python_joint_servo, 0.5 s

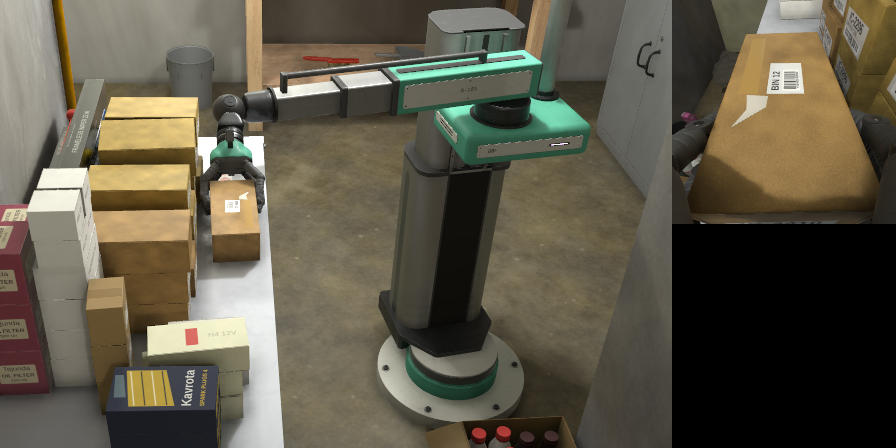R joints 85 106 138 63 -79 6, 336 -750 991, 89 -12 -45, -13 -99 0, 89, tips 18 -52 147, 18 53 147, -18 53 147, -18 -52 147. Torso joints 771. Camera 1831 -974 1962, -79 24 -56, 26 96 4
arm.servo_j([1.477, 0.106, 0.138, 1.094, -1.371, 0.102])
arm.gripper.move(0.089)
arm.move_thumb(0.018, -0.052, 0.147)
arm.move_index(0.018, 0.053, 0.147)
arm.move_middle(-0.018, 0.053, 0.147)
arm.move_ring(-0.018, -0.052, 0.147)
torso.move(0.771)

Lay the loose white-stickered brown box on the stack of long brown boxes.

arm.servo_j([1.483, 0.101, 0.133, 1.191, -1.370, 0.084])
arm.gripper.move(0.074)
arm.move_thumb(0.018, -0.039, 0.147)
arm.move_index(0.018, 0.030, 0.146)
arm.move_middle(-0.018, 0.032, 0.147)
arm.move_ring(-0.018, -0.030, 0.146)
